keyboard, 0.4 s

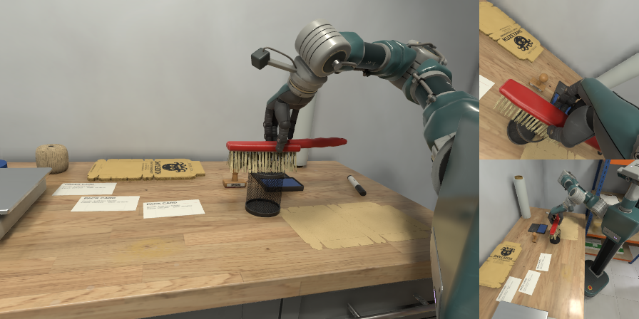R 88 137 632, -2 100 4, -27 -5 96, 30, tips 14 22 124, 20 67 126, 4 67 125, -13 67 122, -28 64 109. Camera 296, 2 28 96, 100 -8 0

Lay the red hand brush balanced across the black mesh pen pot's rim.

> z2 thumb 0 -28 8 index 0 16 4 middle 0 8 3 ring -1 6 1
